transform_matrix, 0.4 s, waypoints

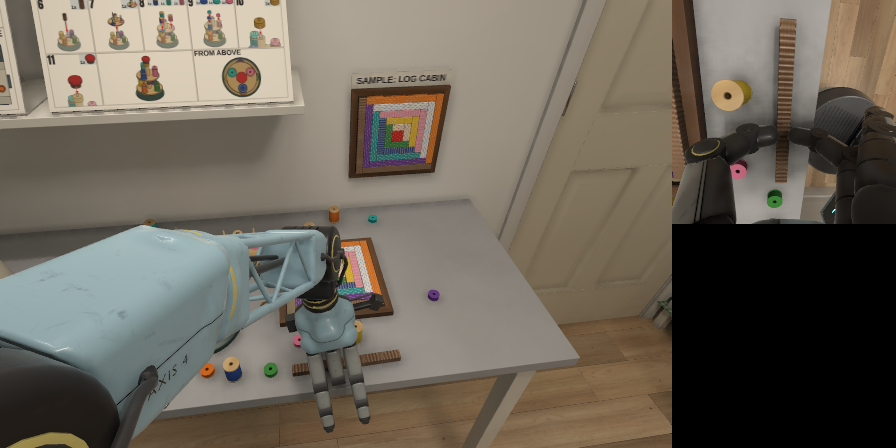R 484 -69 15, 0 -15 -99, -92 -40 6, 10, tips 0 -18 158, 30 110 169, 0 15 160, -30 110 169. Camera 92 -165 679, 75 19 -63, 25 -97 1
matrix: 0.400 -0.917 0.001 0.484 -0.906 -0.395 -0.153 -0.069 0.141 0.061 -0.988 0.015; gripper: 0.010; thumb: 0.000 -0.018 0.158; index: 0.030 0.110 0.169; middle: 0.000 0.015 0.160; ring: -0.030 0.110 0.169

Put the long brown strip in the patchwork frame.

matrix: 0.400 -0.917 0.001 0.483 -0.906 -0.395 -0.153 -0.069 0.141 0.061 -0.988 0.022; gripper: 0.000; thumb: 0.000 -0.015 0.156; index: 0.030 0.107 0.171; middle: 0.000 0.008 0.157; ring: -0.030 0.103 0.173
